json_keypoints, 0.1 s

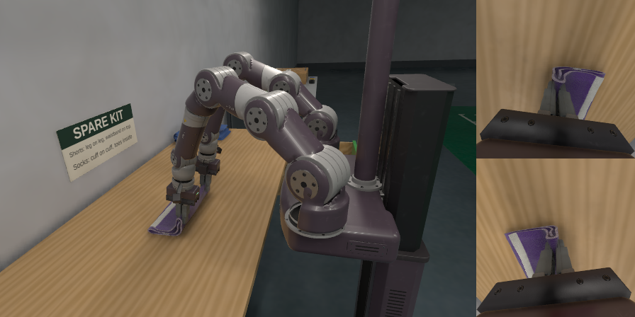R 487 -231 846, 15 0 -99, -99 0 -15, 10. L 482 -4 849, 14 0 -99, 99 2 14, 8. Base. Camera 67 765 1401, 25 -89 -38, -97 -25 -5
{"right": {"points": [469.1, -231.2, 965.2, 501.6, -230.9, 848.7, 472.0, -231.0, 844.3]}, "left": {"points": [465.3, -3.6, 967.4, 496.4, -3.4, 850.6, 468.3, -3.9, 846.6]}, "base": [0.0, 0.0, 0.000]}

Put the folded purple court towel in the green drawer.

{"right": {"points": [476.7, -231.1, 983.6, 507.0, -230.8, 866.8, 481.4, -230.9, 863.0]}, "left": {"points": [472.5, -3.9, 986.0, 501.3, -3.7, 868.9, 477.3, -4.1, 865.5]}, "base": [-0.1, 0.0, 0.000]}
